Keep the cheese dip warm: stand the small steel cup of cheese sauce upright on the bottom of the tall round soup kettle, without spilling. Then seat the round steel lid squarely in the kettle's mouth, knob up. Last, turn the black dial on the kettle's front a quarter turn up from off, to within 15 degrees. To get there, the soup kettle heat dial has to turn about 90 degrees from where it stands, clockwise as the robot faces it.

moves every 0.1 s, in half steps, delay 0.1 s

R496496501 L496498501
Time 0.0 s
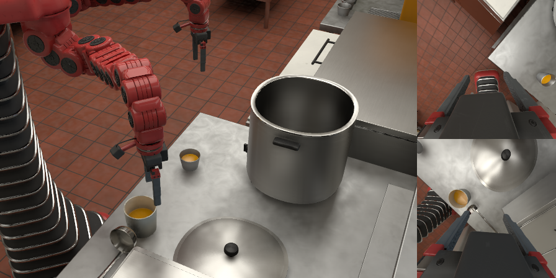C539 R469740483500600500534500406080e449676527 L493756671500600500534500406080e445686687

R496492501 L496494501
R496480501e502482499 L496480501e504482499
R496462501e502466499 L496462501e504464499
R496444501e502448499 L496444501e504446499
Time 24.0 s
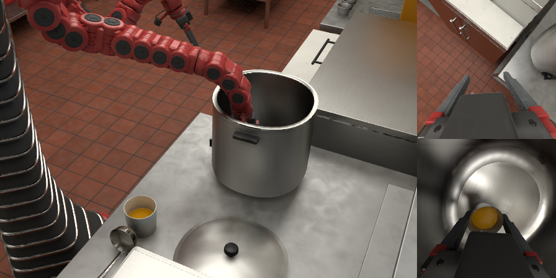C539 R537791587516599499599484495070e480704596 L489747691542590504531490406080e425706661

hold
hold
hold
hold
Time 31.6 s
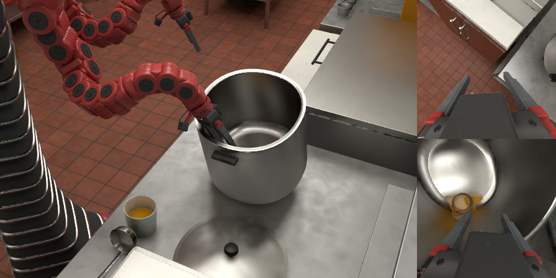C539 R520755547553585492551461423070e436712549 L489747691542590504531490406080e425706660

R507496513494498500500
R507496514492498501500e523510517
R507496514492498503500e522514520
R507496513492498501500
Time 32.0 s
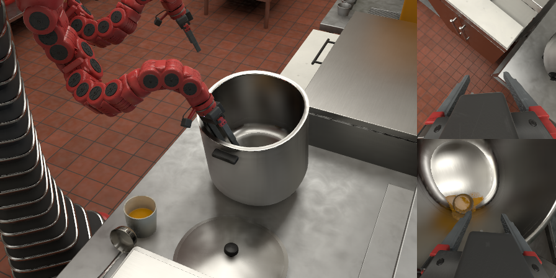C539 R521755549549586489553460425069e441712553 L489747691542590504531490406080e425706660

R508496512492498501500
R507496513492498501500
R507498513492496501500
R505498513490498501500e521514524 Le502500506
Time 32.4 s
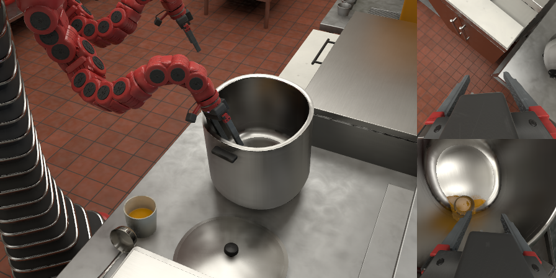C539 R523754551547587486554459426069e444712556 L489747691542590504531490406080e425706660

R505498513490498501500
R505498513492498501500
R507498513492498501500
R505500513492498501500
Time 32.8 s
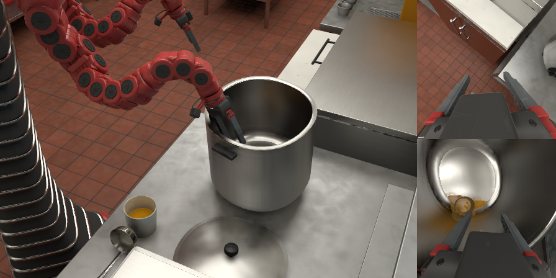C539 R525754554544588482555458428069e449713561 L489747691542590504531490406080e425706660

R507500513492498501500
R504500511492498501500
R503500509
R503500508493496498500
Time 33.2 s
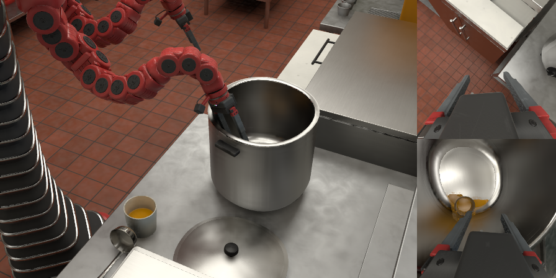C539 R527754556541589478557457430069e453712566 L489747691542590504531490406080e425706660

R500500506495496498500
R500500506495496498500
R500500506495498498500
R500500506495498498500
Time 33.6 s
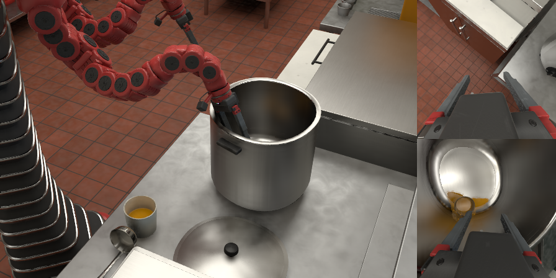C539 R528754557539589477558456431069e455711570 L489747691542590504531490406080e425706660

R500500506496496499500
R501500508495496498500
R503496509495496498500
R505494513
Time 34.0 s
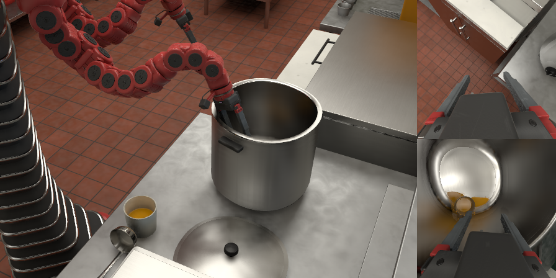C539 R529754559537589474558456432069e457711573 L489747691542590504531490406080e425706660

R507490514
R509488514
hold
hold
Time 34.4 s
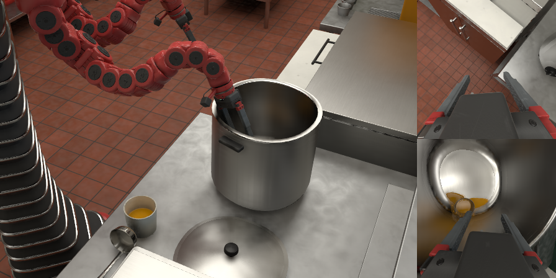C539 R530753560539588474559455433070e458711575 L489747691542590504531490406080e425706660

hold
hold
R496496501
R497496503
